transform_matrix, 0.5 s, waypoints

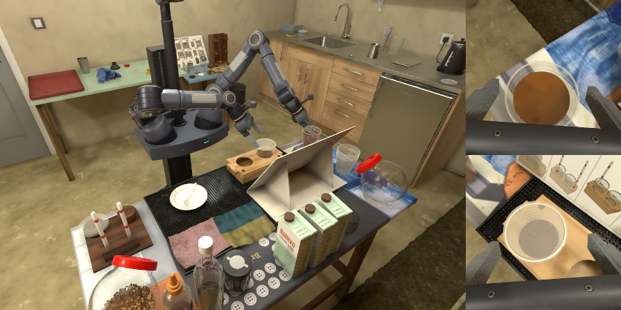R 479 169 148, 45 46 -77, 72 -69 0, 108. L 502 497 109, 43 51 -75, 76 -65 0, 107. Base. Camera 1276 -491 782, -68 45 -58, 55 84 0
right matrix: 0.531 0.720 0.447 0.479 0.551 -0.694 0.463 0.169 0.644 0.000 -0.765 0.148; gripper: 0.108
left matrix: 0.487 0.758 0.434 0.502 0.565 -0.652 0.505 0.497 0.666 -0.001 -0.746 0.109; gripper: 0.107
base: 0.000 0.000 0.000

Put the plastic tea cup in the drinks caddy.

right matrix: 0.670 0.492 0.556 0.478 0.380 -0.870 0.313 0.030 0.638 0.002 -0.770 0.151
left matrix: 0.489 0.754 0.439 0.510 0.561 -0.657 0.504 0.507 0.668 0.000 -0.744 0.069; gripper: 0.102
